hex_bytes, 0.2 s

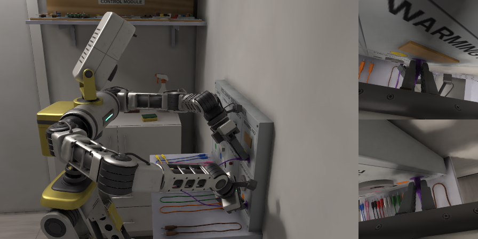R 209 596 896, 50 73 47, 9 50 -86, 11. L 210 439 928, 58 76 -29, 9 -41 -91, 11. Base. Camera 685, 0 32 95, 100 -1 0

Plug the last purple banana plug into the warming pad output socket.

7B680A7CA800800800FFF7B77F97C6800800800FF5809801803
